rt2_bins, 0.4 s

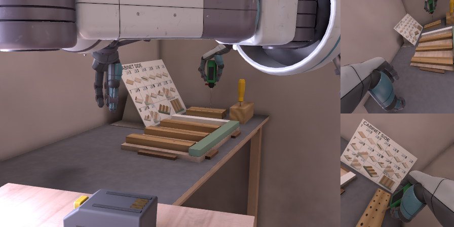R 817 -550 1039, 1 -2 -100, 95 30 0, 37, tips 22 28 153, 30 84 154, 6 88 154. L 532 278 1064, 0 0 -100, -91 40 0, 60, tips 21 -18 154, 29 -98 155, 6 -98 154. Base. Camera -310 905 1259, 68 -70 -21, -72 -69 0

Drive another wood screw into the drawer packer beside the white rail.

0 128 128 123 124 127 130 206 128 128 128 128 128 128 128 128 128 128 128 128 128 128 128 128 128 128 128 128 128 128 128 128 128 128 128 128
